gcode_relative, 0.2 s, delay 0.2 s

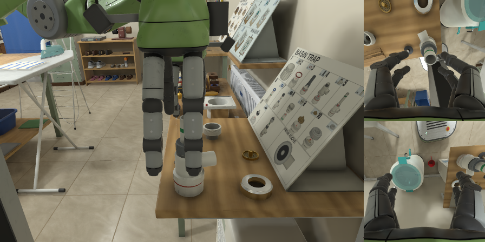R 364 -187 265, 0 0 -100, 14 99 0, 126, tips 18 -74 147, 18 74 147, -18 74 147, -18 -74 147. L 401 49 208, 1 -1 -100, -31 -95 1, 65, tips 19 40 146, 18 -40 146, -18 -40 146, -18 40 146. Base. Camera 348 -464 394, 6 91 -40, 100 -8 -3

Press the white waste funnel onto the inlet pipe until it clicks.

T2 G91 G1 X17.2 Y40.8 Z-15.5 A0.2 B-0.1 C16.3 S65.2
